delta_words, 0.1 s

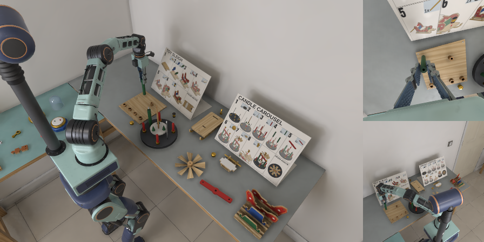R -247 1017 1325, 0 100 0, 70 0 -72, 19. Base. Camera 1148, 0 73 69, 100 0 0

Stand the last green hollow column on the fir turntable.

R up 36 tipaway 0 close 8
